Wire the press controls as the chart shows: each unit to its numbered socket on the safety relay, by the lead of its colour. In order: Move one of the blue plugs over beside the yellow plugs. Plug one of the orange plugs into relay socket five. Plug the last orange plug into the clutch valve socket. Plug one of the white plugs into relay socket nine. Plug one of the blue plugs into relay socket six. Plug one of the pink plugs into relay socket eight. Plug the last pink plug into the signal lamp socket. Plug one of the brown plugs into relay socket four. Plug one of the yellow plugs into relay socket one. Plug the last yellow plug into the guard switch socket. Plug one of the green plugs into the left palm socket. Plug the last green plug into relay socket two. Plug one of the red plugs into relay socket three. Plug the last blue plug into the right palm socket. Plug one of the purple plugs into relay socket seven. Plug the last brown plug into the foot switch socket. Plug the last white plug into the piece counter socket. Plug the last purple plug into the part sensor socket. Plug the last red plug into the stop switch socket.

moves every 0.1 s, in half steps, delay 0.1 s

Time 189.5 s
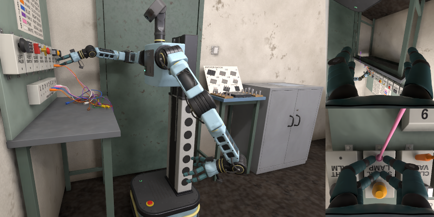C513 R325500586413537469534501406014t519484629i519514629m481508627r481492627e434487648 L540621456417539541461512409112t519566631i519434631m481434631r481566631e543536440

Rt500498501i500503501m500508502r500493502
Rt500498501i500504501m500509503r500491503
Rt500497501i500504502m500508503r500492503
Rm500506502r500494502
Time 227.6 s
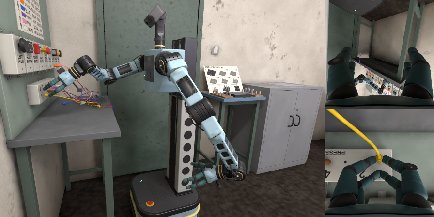C513 R367533476424559472535500406009t518487630i519511630m481506628r481494628e413520566 L540628456417539541461513409112t519566631i519434631m481434631r481566631e543544440

hold
hold
hold
hold
R495500503500500497500
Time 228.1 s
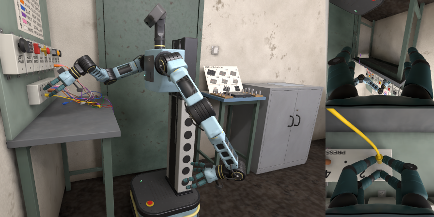C513 R367533476424559472535500406009t518487630i519511630m481506628r481494628e413520566 L540628456417539541461513409112t519566631i519434631m481434631r481566631e543544440

R490500502
R488500501500500497500
R489498498
R494498499497500510500
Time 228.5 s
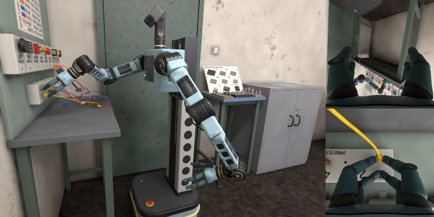C513 R365533476425560472535500406009t518487630i519511630m481506628r481494628e413520565 L540628456417539541461513409112t519566631i519434631m481434631r481566631e543544440

R498498501494500519500
R501500502491500521500t501512495i501482491m500488494r500512494
R501500502493500517500t501515493i501478488m500484491r500516491
R498500501495500511500t500517492i501475485m500481488r500519488
